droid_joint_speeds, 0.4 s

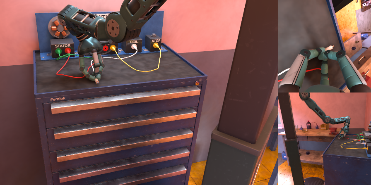R joints 5 34 60 -32 -111 -114, 456 -64 976, -45 21 -87, 2 97 23, 3, tips 0 -7 151, -9 -5 133, -10 6 151. Torso joints 839. Base. Camera -199 643 1418, 48 -74 -47, -83 -56 5

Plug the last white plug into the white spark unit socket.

[-0.03, -0.26, 0.69, -0.08, -0.04, -0.17, 1.00, 0.000, 0.000, 0.000, 0.000, 0.000, 0.000, 0.000, 0.000, 0.000, 0.000, 0.000, 0.000, 0.000]
